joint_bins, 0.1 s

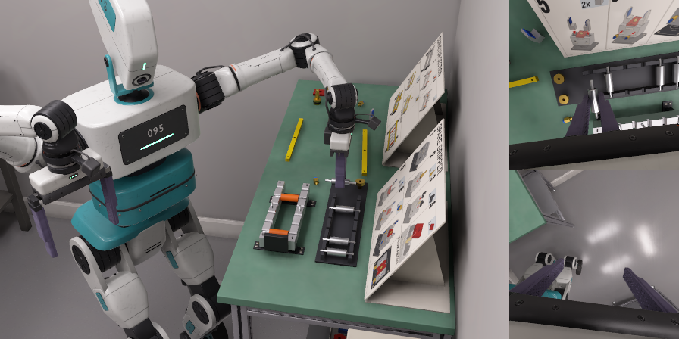R joints -11 135 33 94 -44 99 -154, 381 -336 1145, 0 0 -100, 0 -100 0, 128. L joints 122 67 -117 102 -78 90 -113, 439 378 935, 1 0 -100, 57 -82 0, 18. Torso joints 299. Base. Camera 1356 -710 1956, -63 53 -57, 67 74 -5

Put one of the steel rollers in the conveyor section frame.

128 128 128 128 128 128 128 255 132 131 131 142 131 132 140 0 128 128 128 128
